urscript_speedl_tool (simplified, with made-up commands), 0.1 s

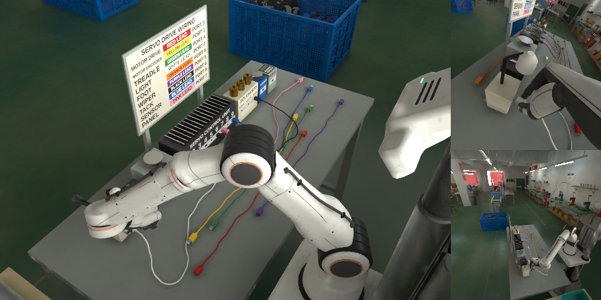R -298 1022 771, -22 96 14, 55 0 83, 3, tips 22 49 177, 23 81 179, 9 64 89, -14 61 79, -31 59 72. Base. Camera 1095, -1 67 74, 100 1 0

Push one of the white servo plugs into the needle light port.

speedl(in_tool([0.013, 0.002, 0.006, 0.00, 0.00, 0.00]), a=5)
rq_move(255)
set_thumb([0.000, 0.000, 0.000])
set_index([0.000, 0.000, 0.000])
set_middle([0.000, 0.000, 0.000])
set_ring([0.000, 0.000, 0.000])
set_little([0.000, 0.000, 0.000])
set_base([0.000, 0.000, 0.00])
